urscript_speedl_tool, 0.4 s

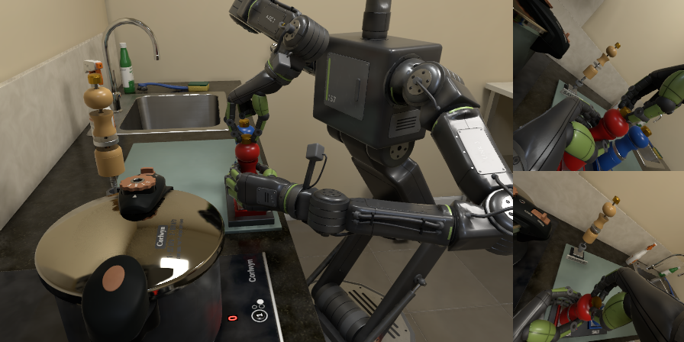R -21 288 751, -2 100 1, -95 -3 30, 15, tips 15 32 124, 24 61 125, 6 62 124, -10 42 56, -22 41 51. L -19 359 744, -20 8 98, 98 1 20, 26, tips 16 -26 124, 20 -67 126, 5 -67 125, -13 -72 122, -28 -65 109. Base. Camera 487, 0 44 90, 100 0 0

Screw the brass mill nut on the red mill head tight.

speedl(in_tool([0.001, -0.003, 0.003, 0.02, 0.00, -1.50]), a=5) # right
rq_move(192) # right
set_thumb([-0.005, -0.051, 0.014]) # right
set_index([0.005, 0.034, 0.007]) # right
set_middle([0.000, 0.026, 0.005]) # right
set_ring([0.001, -0.003, 0.001]) # right
set_little([0.000, 0.000, 0.000]) # right
speedl(in_tool([0.000, 0.000, 0.000, 0.00, 0.00, 0.00]), a=5) # left
rq_move(224) # left
set_thumb([0.000, 0.000, 0.000]) # left
set_index([0.000, 0.000, 0.000]) # left
set_middle([0.000, 0.000, 0.000]) # left
set_ring([0.000, 0.000, 0.000]) # left
set_little([0.000, 0.000, 0.000]) # left
set_base([0.000, 0.000, 0.000])
